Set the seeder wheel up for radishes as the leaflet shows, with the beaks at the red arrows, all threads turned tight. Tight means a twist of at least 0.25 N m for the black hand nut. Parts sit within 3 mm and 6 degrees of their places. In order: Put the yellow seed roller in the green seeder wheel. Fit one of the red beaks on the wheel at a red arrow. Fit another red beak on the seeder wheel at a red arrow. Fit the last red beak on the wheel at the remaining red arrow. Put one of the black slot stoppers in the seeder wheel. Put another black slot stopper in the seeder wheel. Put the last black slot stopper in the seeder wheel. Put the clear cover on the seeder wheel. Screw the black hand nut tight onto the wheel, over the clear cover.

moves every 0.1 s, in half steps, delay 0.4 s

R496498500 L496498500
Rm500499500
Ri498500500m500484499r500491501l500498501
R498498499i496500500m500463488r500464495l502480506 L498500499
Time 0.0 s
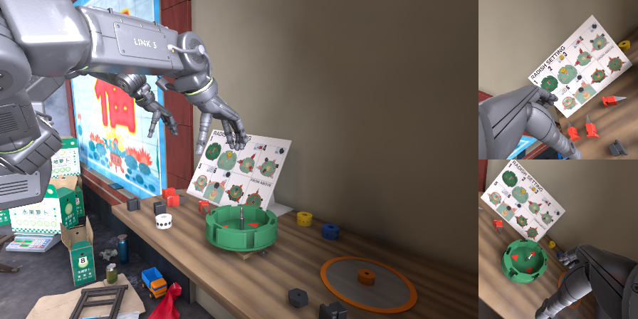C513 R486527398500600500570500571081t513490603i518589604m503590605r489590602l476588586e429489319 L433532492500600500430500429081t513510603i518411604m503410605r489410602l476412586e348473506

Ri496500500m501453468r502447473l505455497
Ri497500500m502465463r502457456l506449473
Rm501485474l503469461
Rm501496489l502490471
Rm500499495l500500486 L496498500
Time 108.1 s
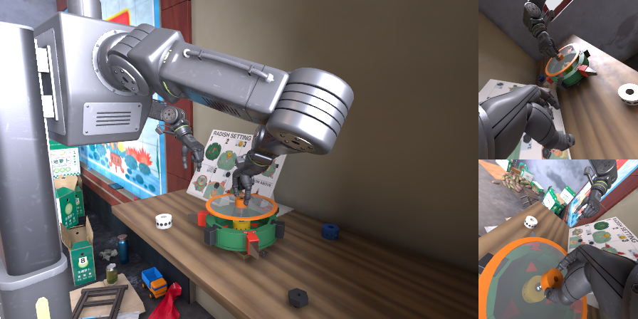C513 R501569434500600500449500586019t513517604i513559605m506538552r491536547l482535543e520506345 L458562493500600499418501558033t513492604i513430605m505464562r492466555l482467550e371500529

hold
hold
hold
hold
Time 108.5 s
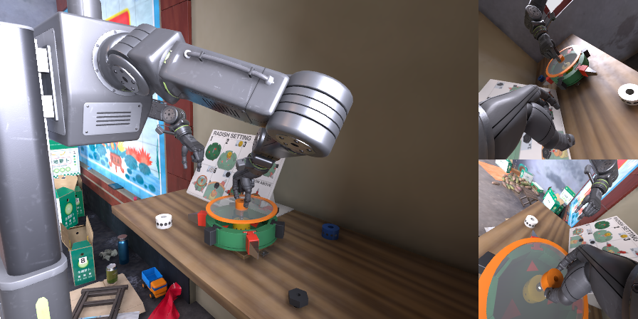C513 R501572435499600500449499586019t513517604i513559605m506538552r491536547l482535543e519507345 L458562493500600499418501558033t513492604i513430605m505464562r492466555l482467550e371500529

R496504499
R496510499
R499516497
R499520497
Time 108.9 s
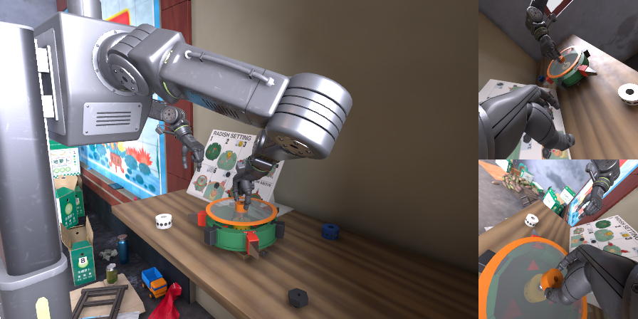C513 R501573435499600500449499586019t513517604i513559605m506538552r491536547l482535543e519507345 L458562493500600499418501558033t513492604i513430605m505464562r492466555l482467550e371500529

R499520497
R498518499
R498514499
R498510499
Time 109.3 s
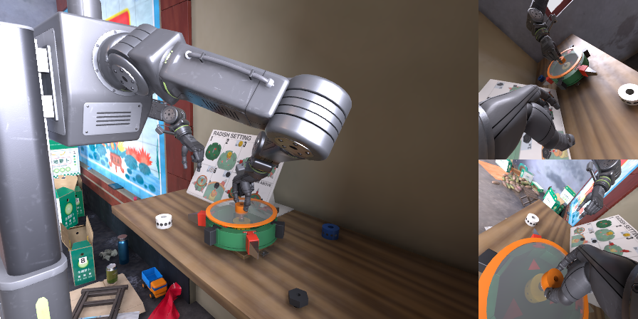C513 R501575434499600500449499586019t513517604i513559605m506538552r491536547l482535543e519508345 L458562493500600499418501558033t513492604i513430605m505464562r492466555l482467550e371500529

hold
hold
hold
Rt500515497i501489498m500499501
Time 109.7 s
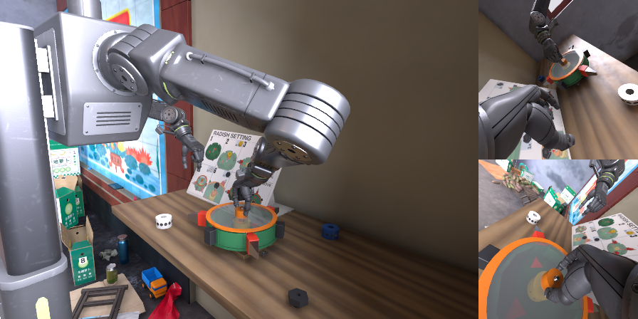C513 R501578434499600500449499586019t513517604i513560605m506538552r491536547l482535543e519509346 L458562493500600499418501558033t513492604i513430605m505464562r492466555l482467550e371500529

Rt500507500i501497501m499497509
Rt499493502i502510502m498505534r500500501l500500501
Rt499479501i504521501m499534549r500498505l501498502
Rt500476499i506522499m500548541r500498507l500499504
Rt500481497i505518497m498544518l500499505
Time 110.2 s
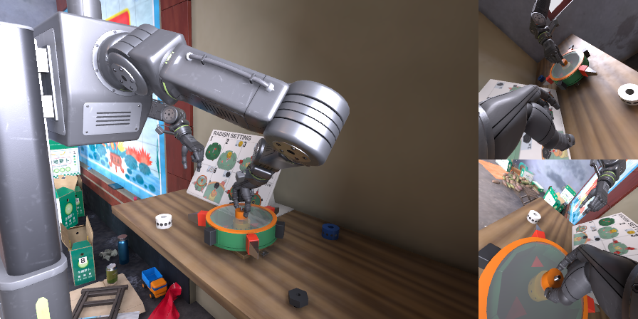C513 R501578434499600500449500586018t513518604i513561606m505537555r491536547l482535543e519509346 L458562493500600499418501558033t513492604i513430605m505464562r492466555l482467550e371500529

Rt500489497i503510497m501539508r500500504l500499504
R498514499498500499500m502538505l501499503
R499506502m502515499l501500501
Rm501502500l500500501
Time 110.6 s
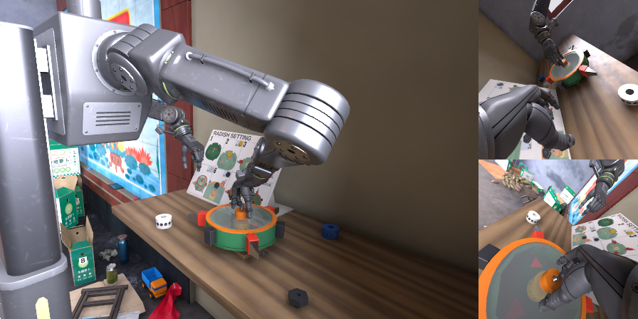C513 R501576434499600501450499586063t513495605i519584606m504558599r491534553l482534547e519509346 L458562492501600499418501558033t513492604i513430605m505464562r492466555l482467550e371500529

Rm500497501
hold
hold
hold
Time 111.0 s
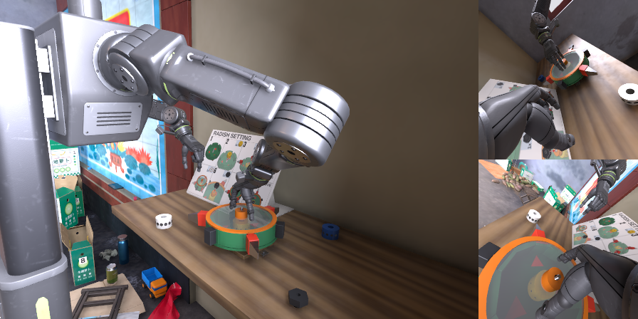C513 R501578435499600500450500586081t512490603i519587605m505592605r491534555l482533550e519509346 L458562493500600499418501558033t513492604i513430605m505464562r492466555l482467550e371500529

hold
R498498499
hold
hold
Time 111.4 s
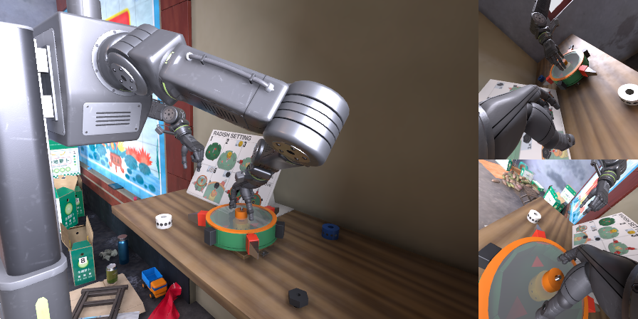C513 R501578434500600500450500586081t512489603i519587605m505590605r491534555l482533550e519509346 L458562493500600499418501558033t513492604i513430605m505464562r492466555l482467550e371500529

R497476497t500504501i501499500m500499500
R498454493502502501500t500512502i501494501m500493500
R508442473502508501500t500515501i500489500m500488500
R519448449500518500500t500507501m500489500
R532472420500532500500t500504500m500490500
R540496400500544500500t500502500i500501499m500495500
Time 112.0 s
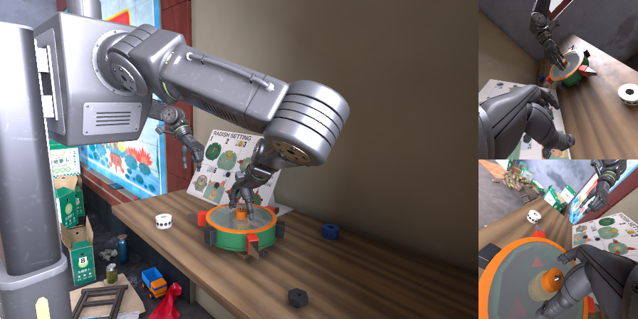C513 R501577434500600500450500586081t512492604i520585606m505589605r491534555l482533550e519508345 L458562493500600499418501558033t513492604i513430605m505464562r492466555l482467550e371500529

R544516388500554500500t500501500i500501500m500500499
R546524387500562500500t500507500i500496500m500498499r500500499l501500499
R548528388498566499500t500501500i500499500m500499500r500499500l501500500
R548528390498568499500t500506500i500497500m500495500r500500499l501500499
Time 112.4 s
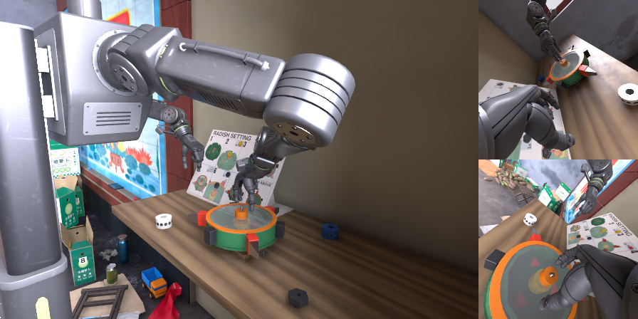C513 R504570426500600501460499592060t513503605i520575605m505575605r491534555l482533550e515496335 L458562493500600499418501558033t513492604i513430605m505464562r492466555l482467550e371500529

R546528389500566500500t500498500i501500500m500500501r500500501l500500501
R545528386500566500500
R545528386500564500500
R544530388500562500500
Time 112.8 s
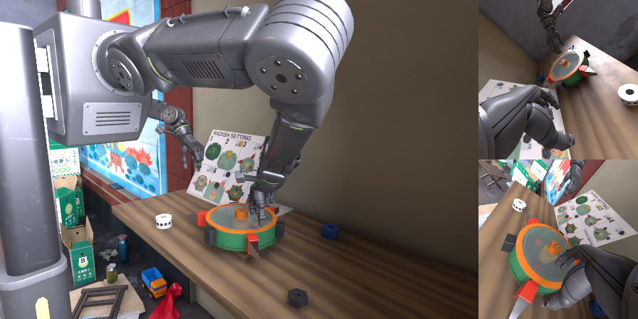C513 R512574408500600500494500600055t513507605i520574605m505574605r491534555l482533550e509483326 L458562492500600499418501558033t513492604i513430605m505464562r492466555l482467550e371500529

R540536393500556500500i499500500
R535538402499548502500
R527538422499532502500
R520534446500518500500
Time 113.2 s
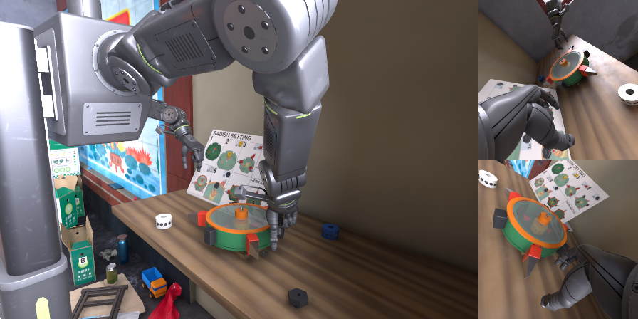C513 R521578389501600500530499595056t512505605i520573605m505574606r491534556l482533550e499480318 L458562493500600499418501558033t513492604i513430605m505464562r492466555l482467550e371500529

R512526468
R506516483
R501508492498502499500
hold
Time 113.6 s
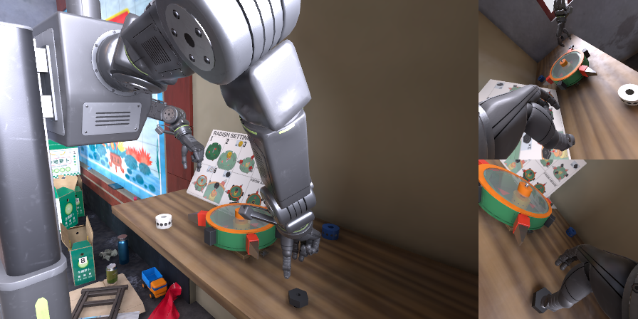C513 R527584374500600501553500585056t512505605i520573605m505574606r491534556l482533550e491484313 L458562492500600499418501558033t513492604i513430605m505464562r492466555l482467550e371500529

hold
hold
hold
R499498502
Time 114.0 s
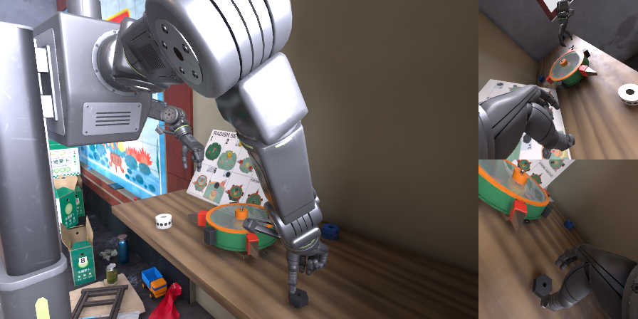C513 R528587371500600500555499584056t512505605i520573605m505574606r491534556l482533550e491486312 L458562492500600499418501558033t513492604i513430605m505464562r492466555l482467550e371500529

R504496501499498497500
R512492502495496496500
R521490506492492493500
R532488512488490491500
R537486520485486488500
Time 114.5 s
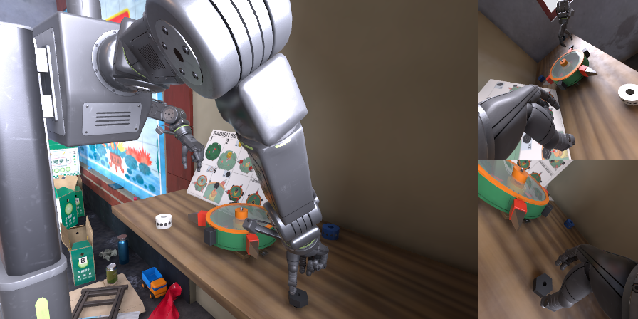C513 R528587371500600500555500584056t512505605i520573605m505574606r491534556l482533550e491486312 L458562492500600499418501558033t513492604i513430605m505464562r492466555l482467550e371500529

R543484529483484487500
R542484541482482485500
R542486554482480485500
R536490569484478486500
